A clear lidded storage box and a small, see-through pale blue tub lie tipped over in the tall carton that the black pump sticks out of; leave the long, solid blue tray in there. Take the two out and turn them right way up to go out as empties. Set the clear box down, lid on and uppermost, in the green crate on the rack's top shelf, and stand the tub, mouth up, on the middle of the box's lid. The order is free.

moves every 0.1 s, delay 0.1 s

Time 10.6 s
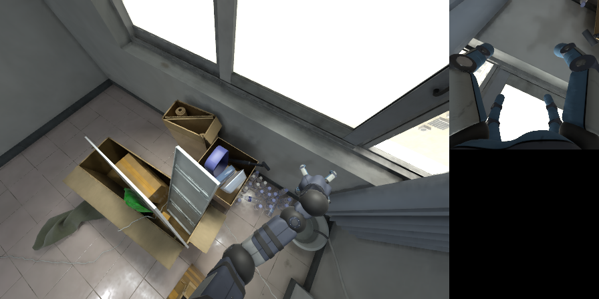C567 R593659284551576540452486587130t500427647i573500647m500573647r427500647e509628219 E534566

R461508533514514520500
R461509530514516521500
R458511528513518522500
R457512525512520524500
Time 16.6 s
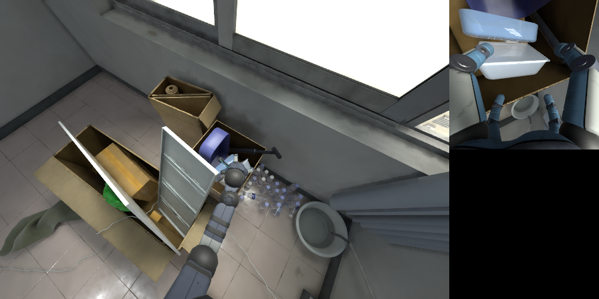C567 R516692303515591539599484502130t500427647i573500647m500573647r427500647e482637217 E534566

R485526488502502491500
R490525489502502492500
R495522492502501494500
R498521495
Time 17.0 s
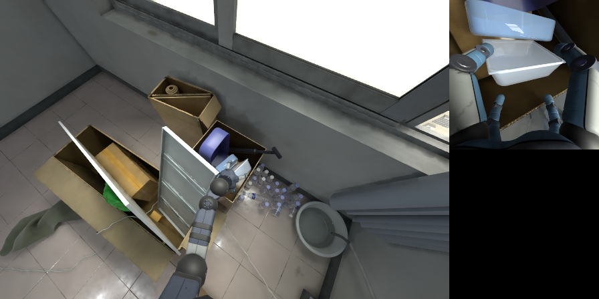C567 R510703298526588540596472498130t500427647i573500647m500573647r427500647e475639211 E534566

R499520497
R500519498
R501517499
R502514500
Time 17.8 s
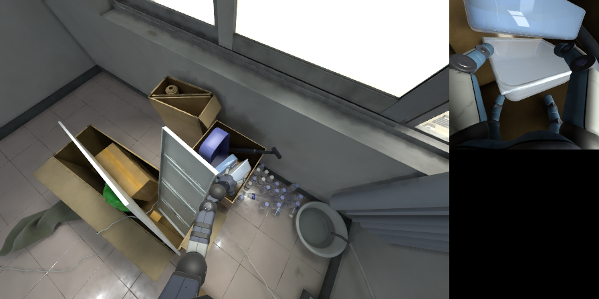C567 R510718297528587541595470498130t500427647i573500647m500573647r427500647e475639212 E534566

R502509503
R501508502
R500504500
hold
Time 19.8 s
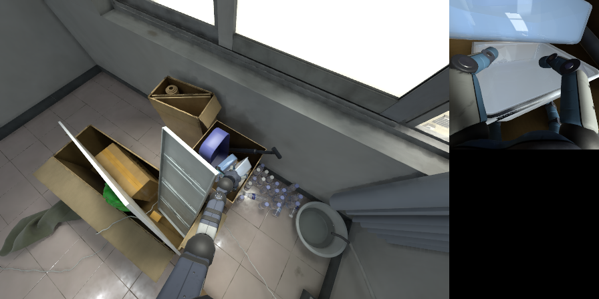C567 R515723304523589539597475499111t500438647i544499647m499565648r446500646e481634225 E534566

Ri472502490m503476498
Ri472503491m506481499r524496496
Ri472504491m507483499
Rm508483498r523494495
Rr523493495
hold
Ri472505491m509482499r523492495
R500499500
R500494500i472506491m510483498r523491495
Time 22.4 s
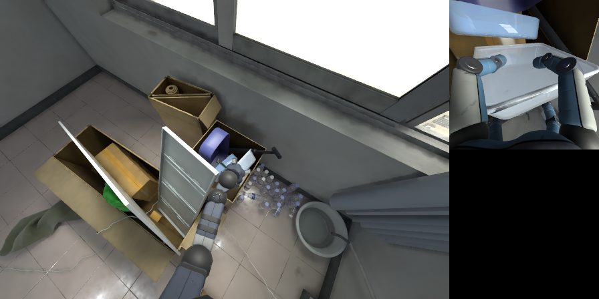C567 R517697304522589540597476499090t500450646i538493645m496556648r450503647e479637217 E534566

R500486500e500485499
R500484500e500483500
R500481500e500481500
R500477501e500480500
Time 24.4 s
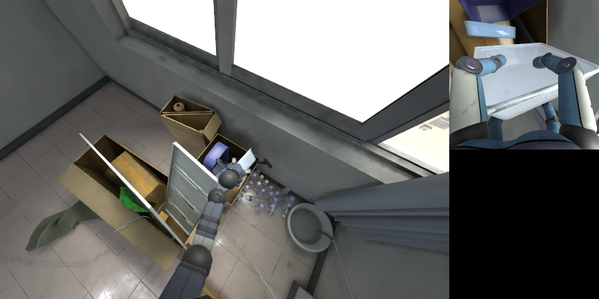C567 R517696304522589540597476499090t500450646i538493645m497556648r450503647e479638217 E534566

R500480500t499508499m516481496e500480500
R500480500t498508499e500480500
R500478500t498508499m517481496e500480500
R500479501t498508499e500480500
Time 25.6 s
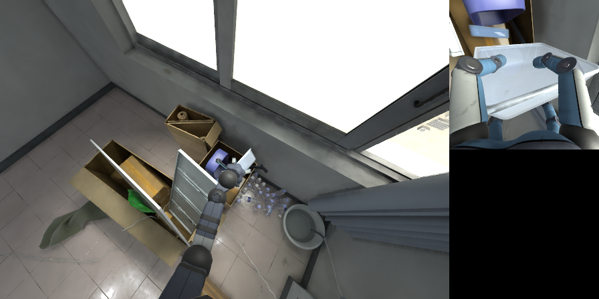C567 R517696304522589540597476499090t500450646i538493645m497556648r450503647e479638217 E534566

R501479500t498508499e500480499
R500479500t498508499e500480500
R500479500t498508499e500480500
R500480500t498508499e500480499
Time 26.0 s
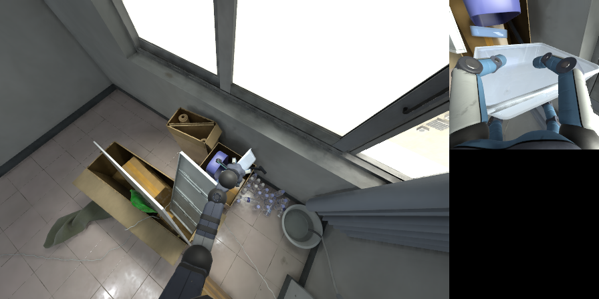C567 R517695304522589540597476499090t500450646i538493645m497556648r450503647e479638217 E534566

R500480500t498508499e500480499
R500481500t498508499e500480500
R500483500t498508499e500480500
R500486500t498508499e501481500
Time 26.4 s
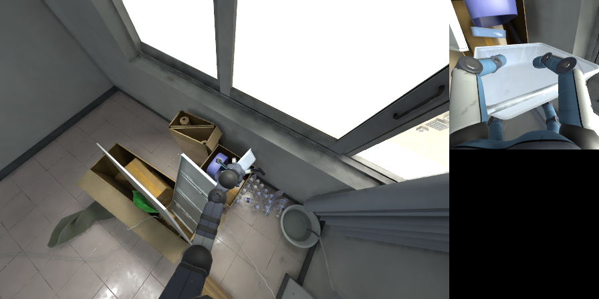C567 R517696304522589540597476499090t500450646i538493645m497556648r450503647e479638217 E534566

R500490500t498508499e500486500
R500493500t498508499e500493500
Rt498508499
Rt498508499
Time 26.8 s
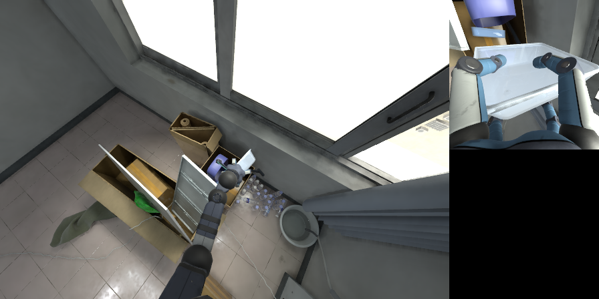C567 R517697304522589540597476499090t500450646i538493645m497556648r450503647e479637217 E534566

Rt498508499
Rt498508499
Rt498508499
R500498501t498508499
R498488506505503501500t498508499
R496476512510508503500t498508499
R495471514512510505500t498508499
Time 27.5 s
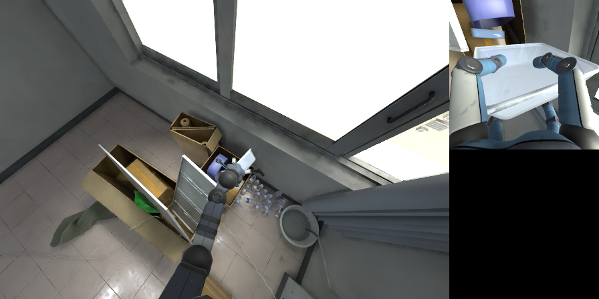C567 R517695306522588542597477497090t500450646i538493645m497556648r450503647e479637217 E534566

R494469514513510505500t498508499
R493468512513510505500t498508499
R493467511513509506500t498508499
R493466510514509506500t498508499
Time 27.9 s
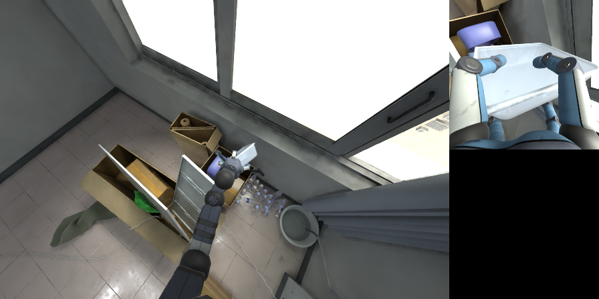C567 R514682312523581554597487478090t500450646i538493645m497556648r450503647e478638215 E534566

R492466508514508507500t498508499m516481497
R491466507513508507500t498508499
R492466506513508507500t498508499
R490465505513507508500t498508499
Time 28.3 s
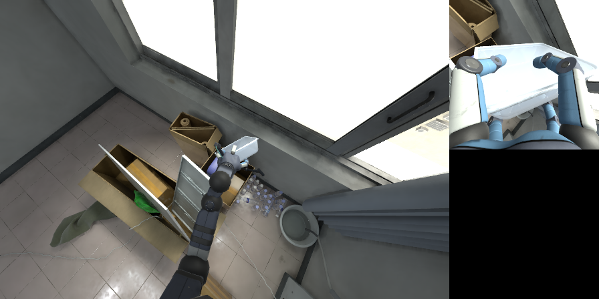C567 R511666316524571567593503464090t500450646i538493645m497556648r450503646e477639212 E534566

R491465503513507509500t498508499
R490464502513506509500t498508499
R490464500513506509500t498508499
R489464499513505510500t498508499
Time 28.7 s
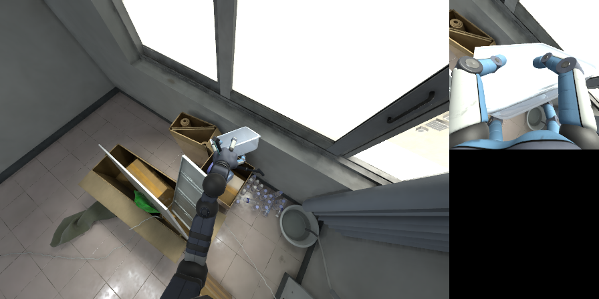C567 R506650318523560577587523457090t500450646i538493645m497556648r450503646e476639210 E534566

R488464497513505510500t498508499
R489464495513505510500t498508499
R488464494513504510500t498508499
R489464493513503511500t498508499
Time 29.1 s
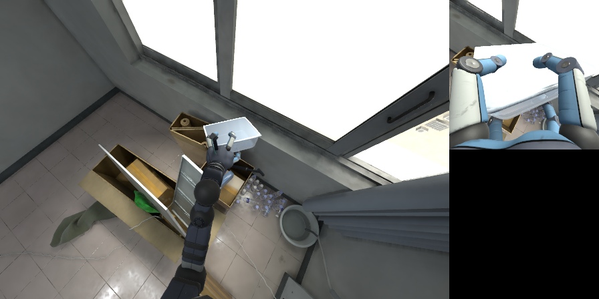C567 R501634316521547586578545456090t500450646i538493645m497556648r450503646e475640207 E534566

R488465492513503511500t498508499
R492477494509502507500t498508499
Rt498508499
Rt498508499
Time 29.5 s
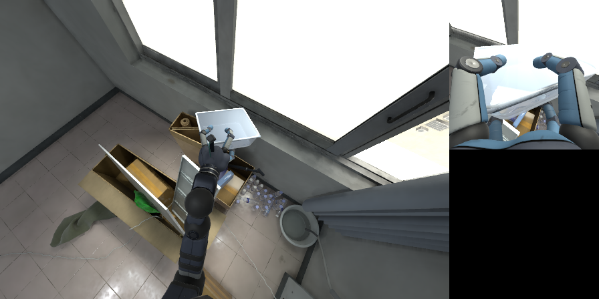C567 R497620313519535592568562462090t500450646i538493645m497556648r450503646e474640205 E534566

Rt498508499
R500499500t498508499
Rt498508499 B498499499
Rt498508499 B493497498
Rt498508499 B488495497
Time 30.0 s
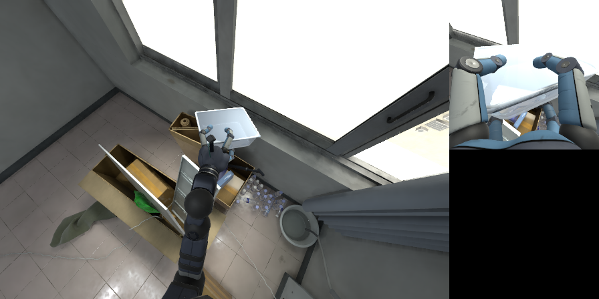C567 R497620314519534592568563463090t500450646i538493645m497556648r450503646e474640205 E534566

Rt498508499 B482492495
Rt498508499 B477489494
Rt498508499 B472487493
Rt498508499 B467485491
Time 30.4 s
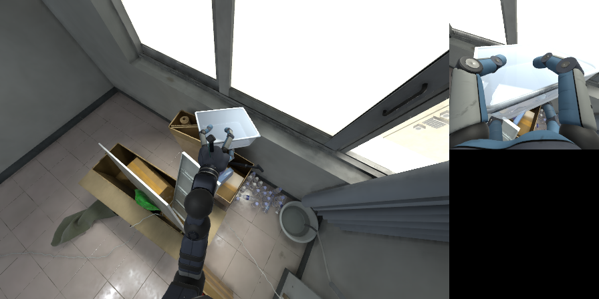C567 R497620314519534592569562463090t500450646i538493645m497556648r450503646e474640205 E534566

Rt498508499 B462483489
Rt498508499 B458482488
Rt498508499 B454480488
Rt498508499 B450478487
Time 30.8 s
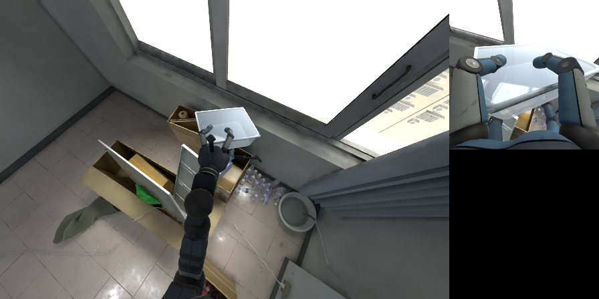C567 R497620314519534592569562463090t500450646i538493645m497556648r450503646e474640205 E534566

Rt498508499 B446476485
Rt498508499 B443475484
Rt498508499 B441474484
Rt498508499 B439473484
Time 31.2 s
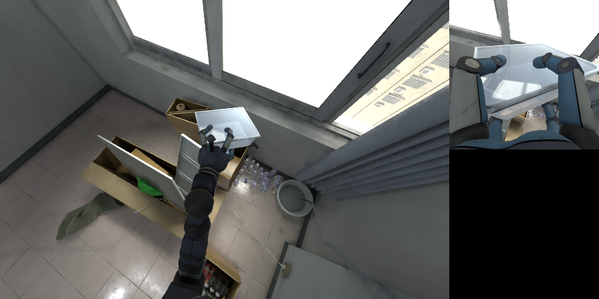C567 R497620314519534592569562463090t500450646i538493645m497556648r450503646e474640205 E534566

Rt498508499 B437473483
Rt498508499 B435472482
Rt498508499 B435471482
Rt498508499 B434471482
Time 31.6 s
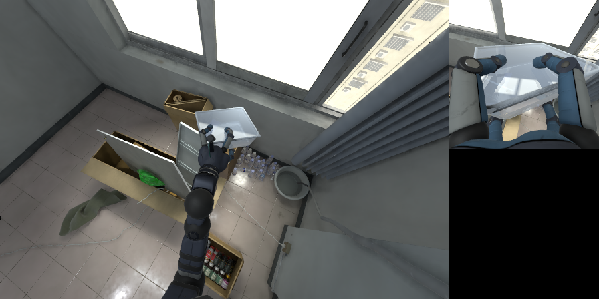C567 R497620314519534592569562463090t500450646i538493645m497556648r450503646e474640205 E534566

Rt498508499 B434472482
Rt498508499 B435472482
Rt498508499 B436472483
Rt498508499 B437472483
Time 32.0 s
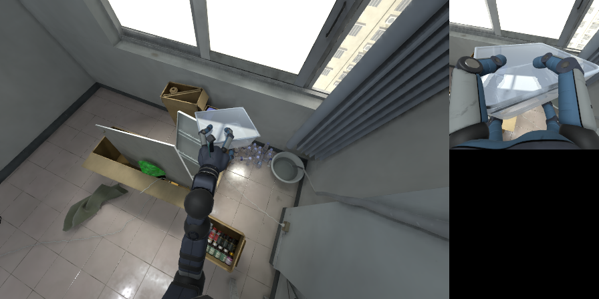C567 R497620314519534592569562463090t500450646i538493645m497556648r450503646e474640205 E534566

Rt498508499m515481497 B439473483
Rt498508499 B442474484
Rt498508499 B445476485
Rt498508499 B447477486
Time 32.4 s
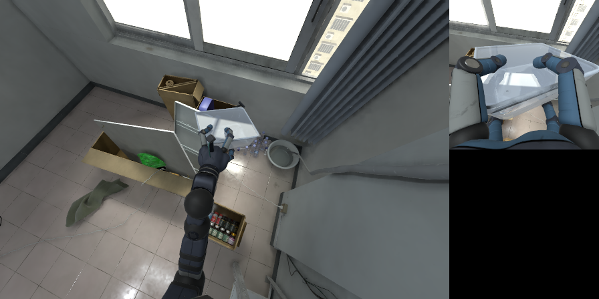C567 R497620313519534592569562463090t500450646i538493645m497556648r450503646e474640205 E534566

Rt498508499 B451479487
Rt498508499 B455480487
Rt498508499i480522493 B459482488
Rt498508499 B463484490
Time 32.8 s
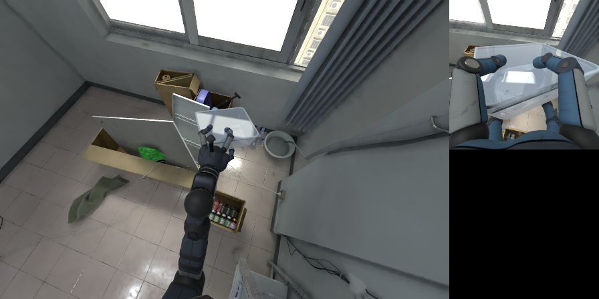C567 R497620314519534592569562463090t500450646i538493645m497556648r450503646e474640205 E534566

Rt498508499 B468486492
Rt498508499 B474488493
Rt498508499 B479490494
Rt498508499 B484492495
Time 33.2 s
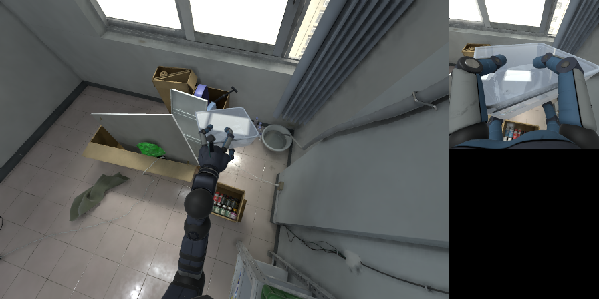C567 R497620313519534592569562463090t500450646i538493645m497556648r450503646e474640205 E534566

Rt498508499 B489495497
Rt498508499 B494498499
Rt498508499 B497498499
Rt498508499 B496496498
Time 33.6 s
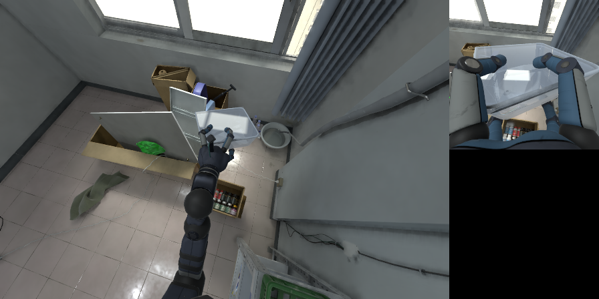C567 R497620313519534592569562463090t500450646i538493645m497556648r450503646e474640205 E534566

Rt498508499 B492492497
Rt498508499 B486487496
Rt498508499 B482483494
Rt498508499 B478479493
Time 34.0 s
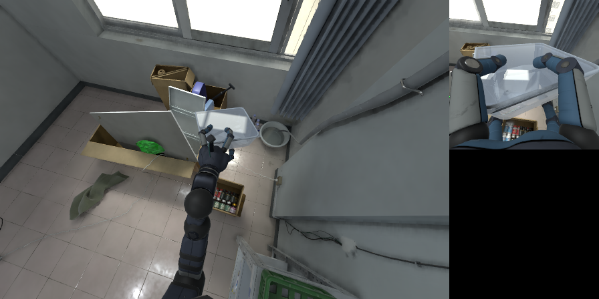C567 R497620314519534592569562463090t500450646i538493645m497556648r450503646e474640205 E534566

Rt498508499 B474475491
Rt498508499 B469471490
Rt498508499 B466469489
Rt498508499 B463466488
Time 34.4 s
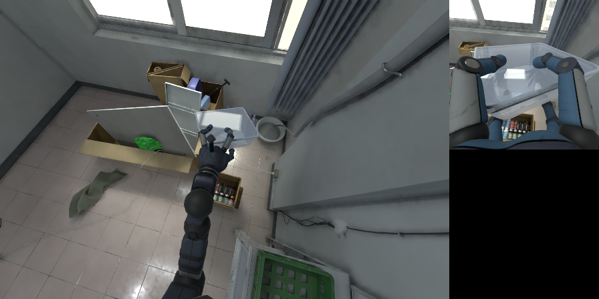C567 R497620314519534592569562463090t500450646i538493645m497556648r450503646e474640205 E534566

Rt498508499 B460463487
Rt498508499 B457460486
Rt498508499 B455458485
Rt498508499 B453456484
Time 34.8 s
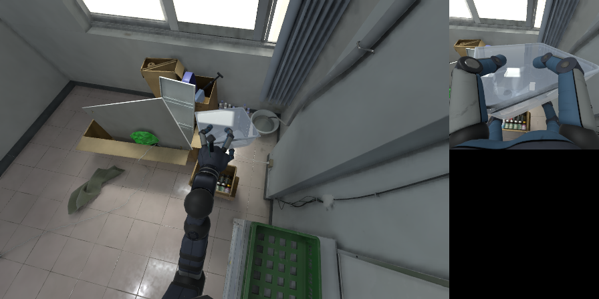C567 R497620314519534592569562463090t500450646i538493645m497556648r450503646e475640201 E534566

Rt498508499 B451454483
Rt498508499 B449453483
Rt498508499 B448452483
Rt498508499 B448452483
